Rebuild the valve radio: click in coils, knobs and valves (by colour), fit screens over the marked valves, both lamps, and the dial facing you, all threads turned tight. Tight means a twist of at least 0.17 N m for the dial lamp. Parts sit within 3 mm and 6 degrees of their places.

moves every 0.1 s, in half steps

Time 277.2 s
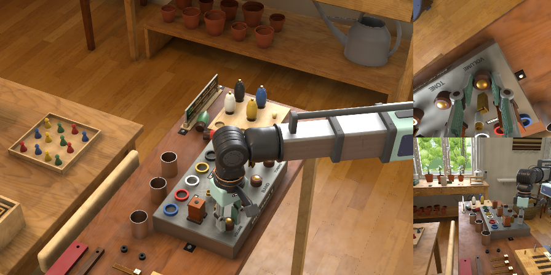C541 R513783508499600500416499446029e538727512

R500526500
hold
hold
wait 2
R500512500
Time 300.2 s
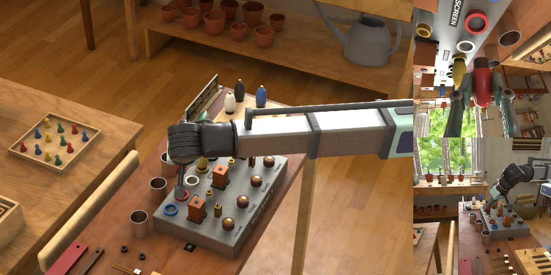C541 R485766540493577564400493498030e515723511

R497538422526494482500
R499542451516498489500
R500532477
hold
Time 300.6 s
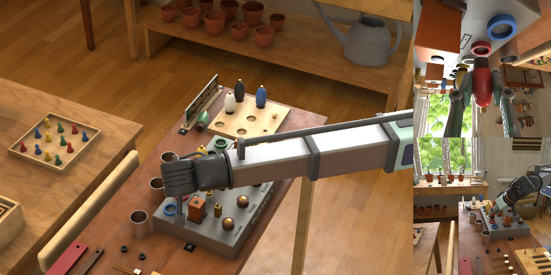C541 R485772532497570571400500496030e511732497

hold
R500502500
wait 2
R500506500
R501512502
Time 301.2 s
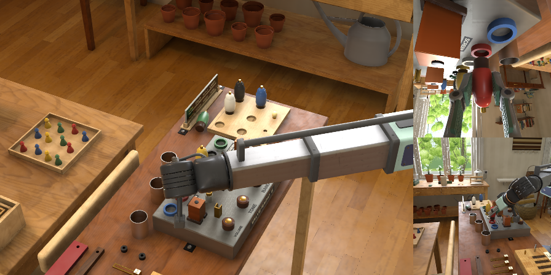C541 R485773532497570571400500496030e511732497

R501516502
R499516502
R500520500
R500522500
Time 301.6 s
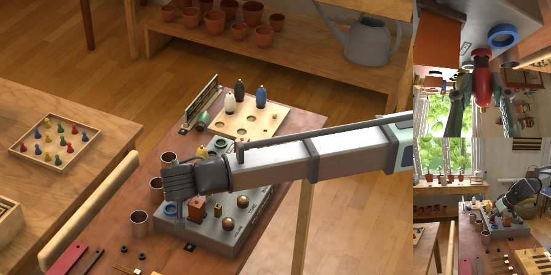C541 R485776532497570571400500496030e511735497

R500526500
R501524502
R501522502
R499526502
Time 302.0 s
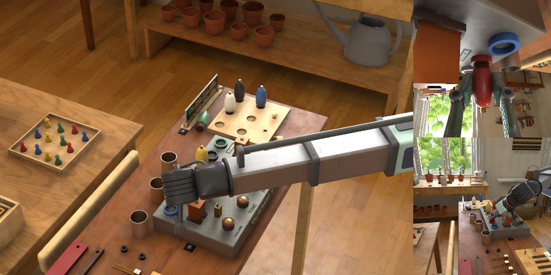C541 R485778532496570572400499496030e511737497

R499526502
hold
hold
R501514502
R500504500496500499510
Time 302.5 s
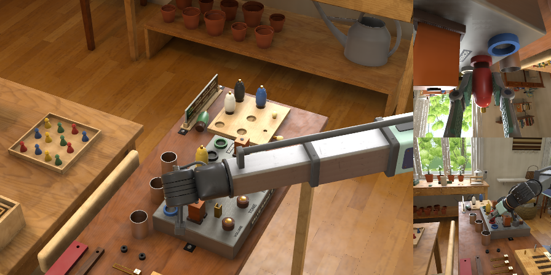C541 R485778532496570572400499496030e511738497

R500502500
hold
hold
R500494500
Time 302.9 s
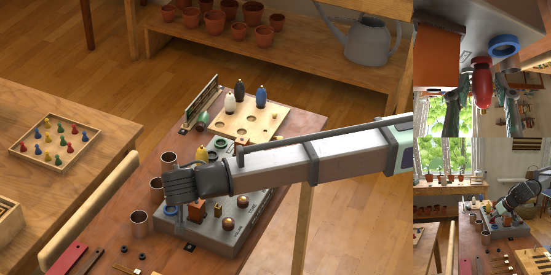C541 R485778532497571571400499496040e512737497

R500478500
R500456500
R500426500
R502410508
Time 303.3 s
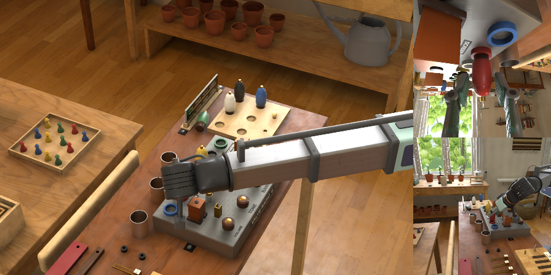C541 R485773532497571570400499496040e512732497

R513416540497504503500
R526434580493508506500
R538462616485518514500
R543484633479526522500
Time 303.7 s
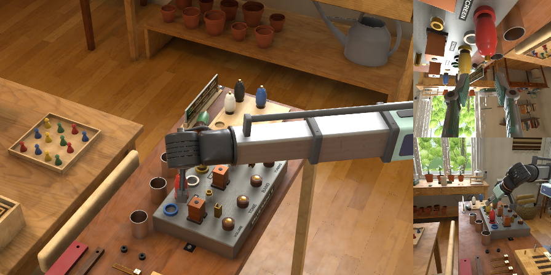C541 R488761542497573568400496500040e515721507

R546500639471536529500
R546506639465544532500
R545508635461552533500
R544508629461556531500
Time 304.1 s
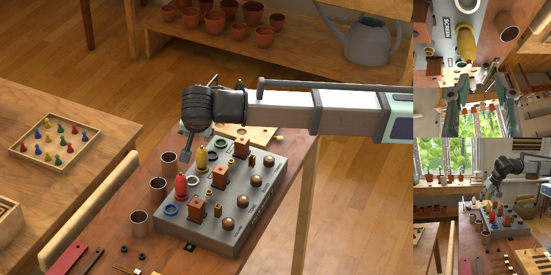C541 R496761564498584554405482524040e522716533

R542508621460558530500
R541508617461560525500
R541506617461560523500
R541506619460562519500
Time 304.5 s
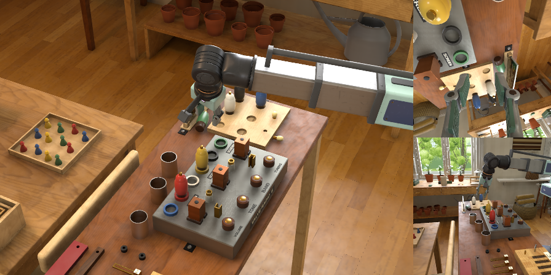C541 R502762584499594535422477558040e527712559

R543508625461564517500
R544508631462564513500
R545510635465560508500
R546512637468554505500
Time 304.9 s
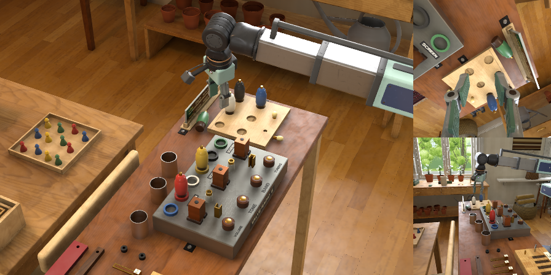C541 R509764604499599514449488585040e533711587

R544520631474542503500
R541530619482532501500
R531538591487520499500
R521540561
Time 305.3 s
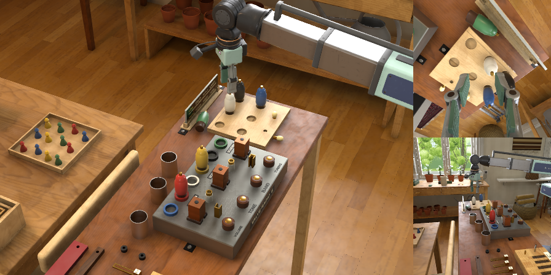C541 R516768624500600501468499595040e538714611

R510532530
hold
hold
hold
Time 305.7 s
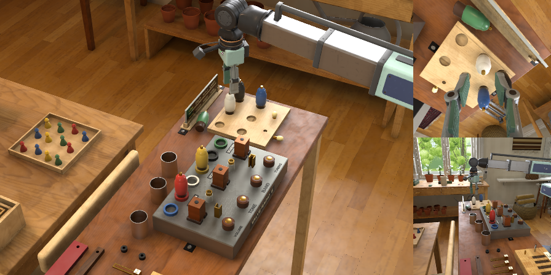C541 R517772628500600500470500595040e539717615

hold
R499508502
R497518503502502501500
R497534505
R497548503
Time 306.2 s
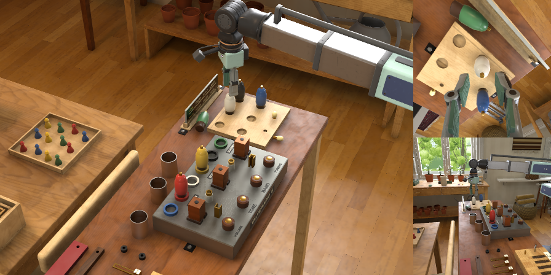C541 R517775628500600501471499596040e539719615

R498562501500500500500
R500570500
R500564500
R502554499
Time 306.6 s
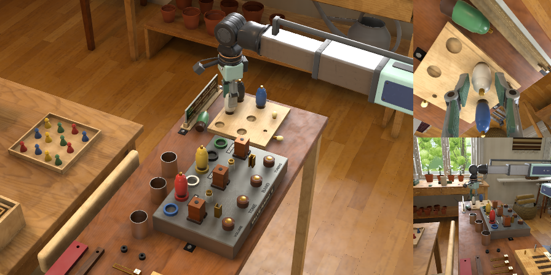C541 R517785628500600500470500596040e538728615

R500536500
R500524500
hold
hold
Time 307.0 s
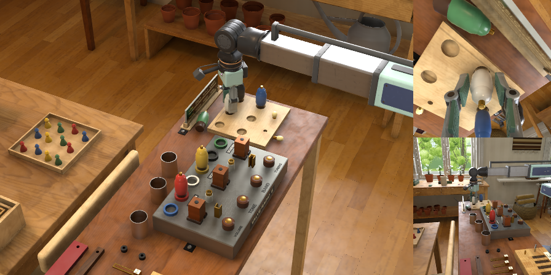C541 R517790629500600500470500596041e538732615

hold
R500500500500500500460
hold
hold
hold
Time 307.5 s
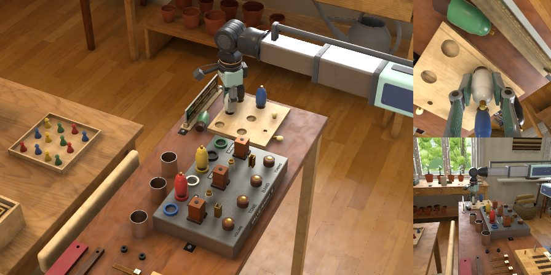C541 R517790629500600500470500596031e538732615

hold
hold
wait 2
R500480500
R499460498
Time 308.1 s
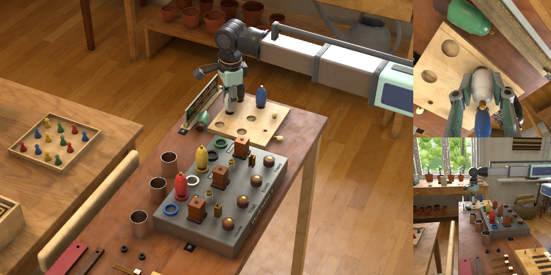C541 R517788629500600500470500596030e538732615

R498428492
R495406481
R487392460
R481392437
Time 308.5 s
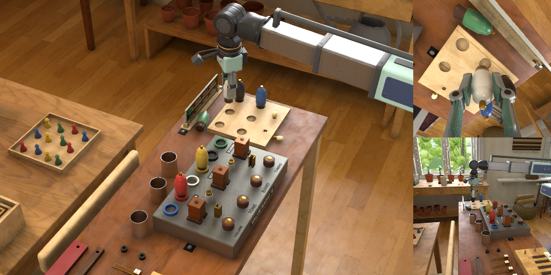C541 R516774625500600501470499596030e538721613

R474408412
R469426394
R463448380
R461462372
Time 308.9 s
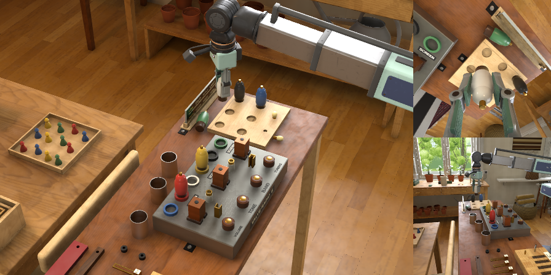C541 R511762608500600501470499596030e534709599

R460472370
R460474368
R460476368
R460476368
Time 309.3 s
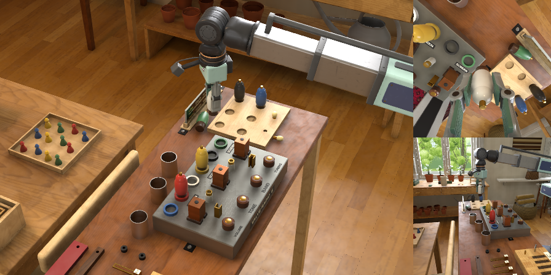C541 R504757587500600501470499596030e528705581

R460476368498498501500
R460476368
R460482368
R460494368
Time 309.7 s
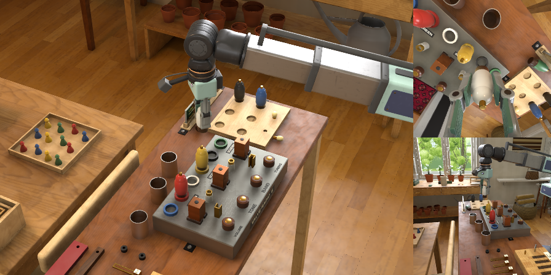C541 R497754565500600501470499595030e523702563

R462522376
R465550389
R473580416
R482594443
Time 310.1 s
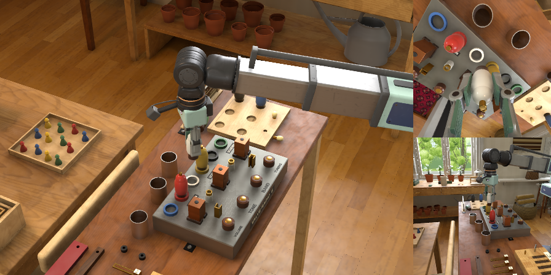C541 R492762548500600500470500595030e517707547

R492588469
R496570487
R498542494
hold
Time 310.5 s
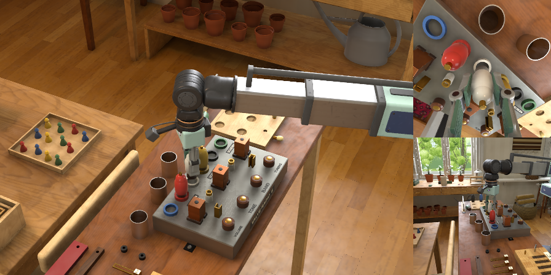C541 R491773545500600500470500595030e516718544

hold
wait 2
R501506502
R501512504
R501516504
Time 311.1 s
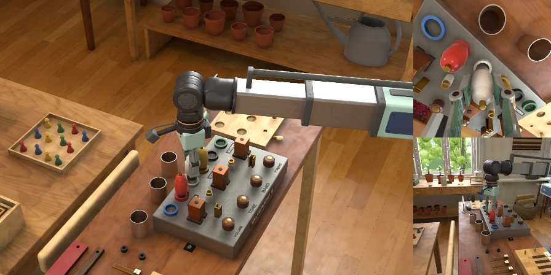C541 R491774545500600500470500595030e516719544

R501516502
R500518500
R500522500
R500526500
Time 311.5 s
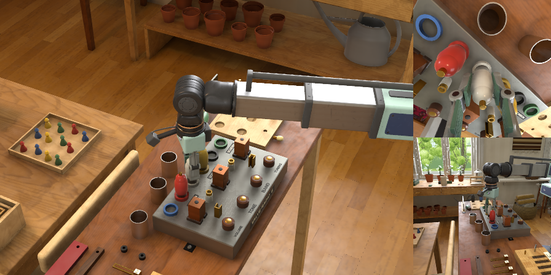C541 R491777546500600500470500595030e516722544

R500526500
R500524500
R500528500
hold
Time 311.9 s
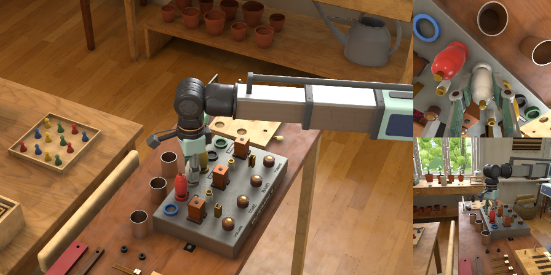C541 R491779545499600500470499595030e516723544

R500526500499500498500
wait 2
R500514500
R500504500499500498510
R500502500
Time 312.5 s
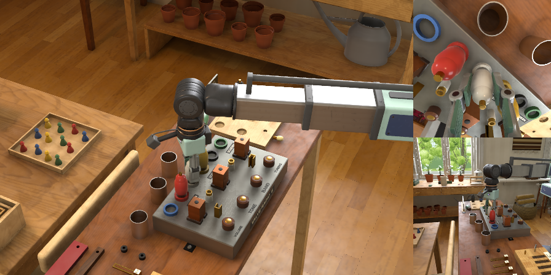C541 R491779545499600500470499595030e516723544

hold
hold
R500492500
R500478500
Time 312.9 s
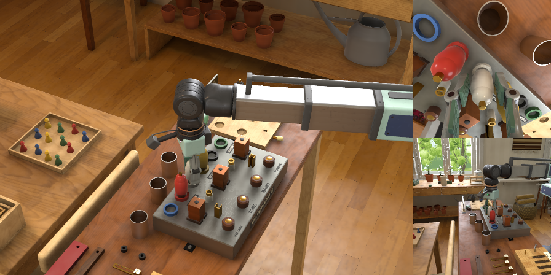C541 R491779545500600500470500595040e516723544

R500458500
R500430500
R500414506
R502414529500502500500
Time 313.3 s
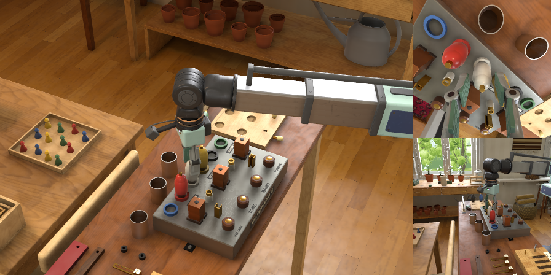C541 R491770546500600500470500595040e516715544

R506430559500504500500
R509462593500510500500
R513494621500518500500
R514516635500526500500
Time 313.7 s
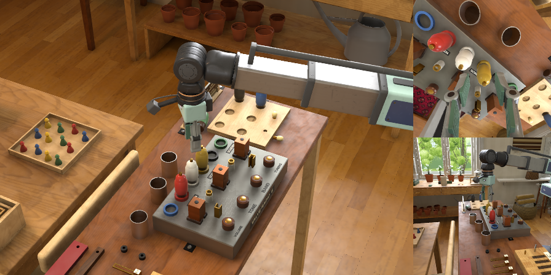C541 R492761558500600500474500597040e517708554

R514528641500532500540
R514530641500536500540
R514532641500538500540
R515534643502540499536
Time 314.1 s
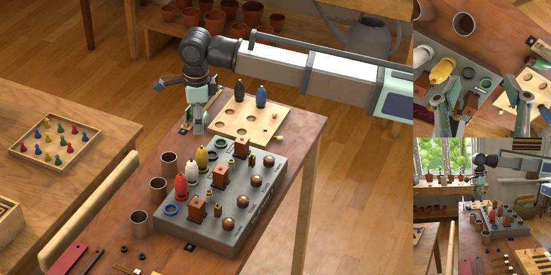C541 R495766581500600499493501600080e519712574

R515534643502538499500
R514540641502536499500
R512546636500534500500
R513560621500528500500
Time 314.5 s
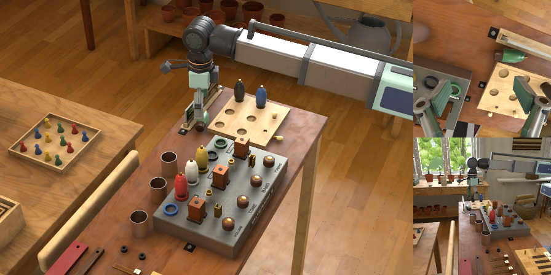C541 R497772603500600500513500599092e520717594

R509570601500520500500
R506572569502512499500
R505562540
R502540516
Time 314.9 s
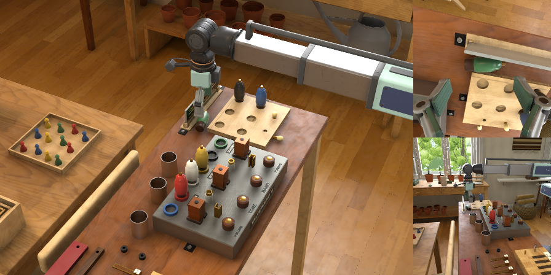C541 R498783617500600500523500597092e521727606

R502520506
hold
hold
hold
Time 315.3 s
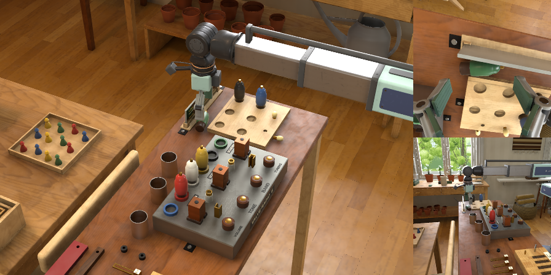C541 R498786618500600500523500597092e521729607

R498526501
R498550501498502501500
R498568501
R498564501
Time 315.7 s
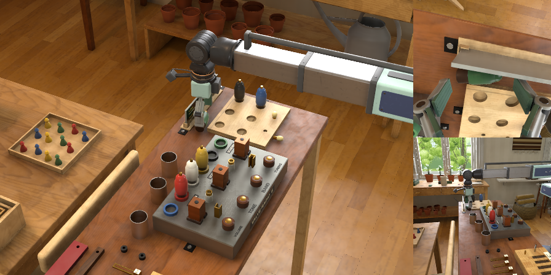C541 R498793618500600499524500597092e521734607

R500546500
R500528500
R500512500
hold
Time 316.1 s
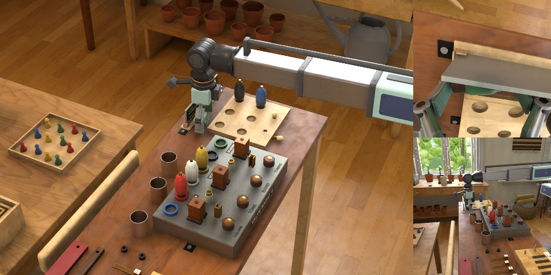C541 R498798618500600499524501597092e521739607

hold
R500500500500500500483
hold
hold
hold
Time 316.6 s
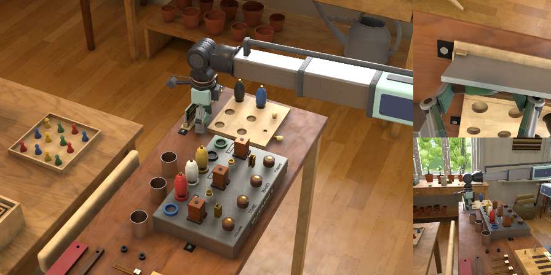C541 R498798618500600499524501597080e521739607

hold
hold
hold
R500500500500500500493
R500500500500500500504
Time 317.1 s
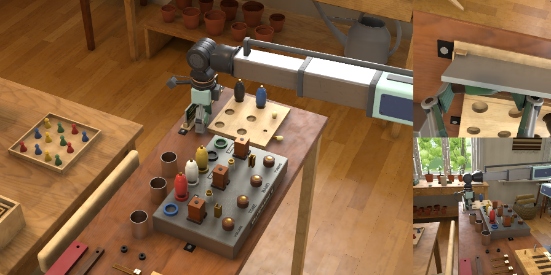C541 R498798618500600499524501597080e521739607

hold
hold
hold
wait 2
R499486490
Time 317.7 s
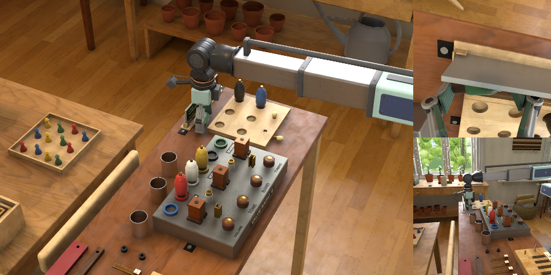C541 R498798618500600499524501597080e521739607

R496472476500504500500
R491466444500514500500
R487472414502526499500
R483488393500534500500
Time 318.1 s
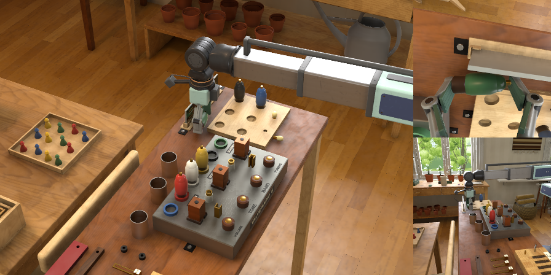C541 R497793611500600500529500596080e520736601

R484502390500536500500
R486518413500528500500
R490528442500518500500
R496528470
